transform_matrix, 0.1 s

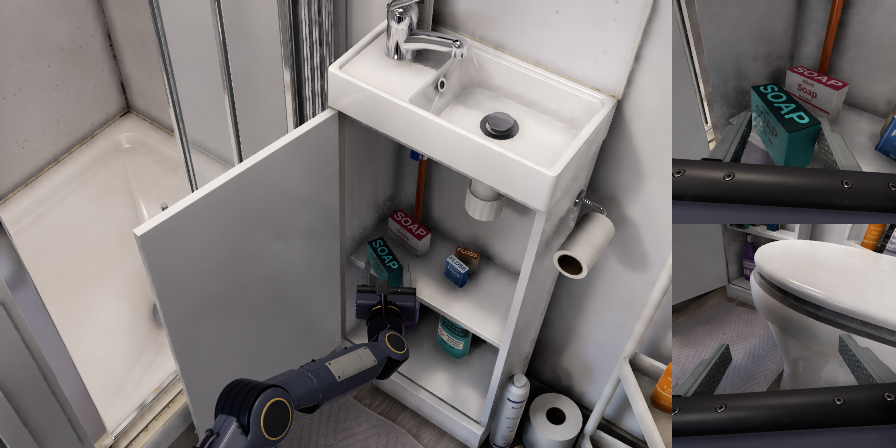R 426 60 36, 37 87 -31, 93 -32 20, 110. L 522 852 41, 20 96 -18, 98 -20 0, 64. Camera 308 -80 1289, 8 65 -76, 99 -14 -1
right matrix: -0.075 0.925 0.372 0.426 0.366 -0.322 0.873 0.060 0.928 0.202 -0.315 0.036; gripper: 0.110
left matrix: 0.034 0.980 0.198 0.522 0.173 -0.201 0.964 0.852 0.984 0.002 -0.176 0.041; gripper: 0.064

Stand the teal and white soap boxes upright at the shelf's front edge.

right matrix: -0.076 0.925 0.373 0.426 0.365 -0.322 0.873 0.060 0.928 0.203 -0.313 0.036
left matrix: 0.033 0.981 0.190 0.515 0.174 -0.193 0.966 0.849 0.984 0.001 -0.177 0.041
